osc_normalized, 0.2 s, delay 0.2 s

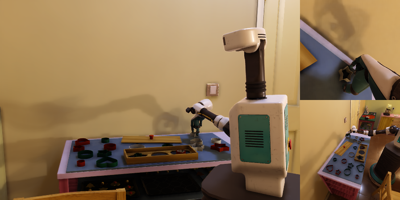R 490 -725 31, 0 0 -100, 68 -74 0, 36, tips 15 12 124, 15 82 126, 7 44 74, -10 40 66, -21 39 59. Base. Camera -116 999 532, 47 -87 -16, -88 -48 0

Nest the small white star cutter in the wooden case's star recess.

[0.000, 0.000, 0.000, 0.000, 0.000, 0.000, 0.33, 0.005, 0.042, 0.000, 0.000, -0.037, -0.003, 0.000, 0.000, 0.000, 0.000, 0.000, 0.000, 0.000, 0.000, 0.000, 0.000, 0.000, 0.000]
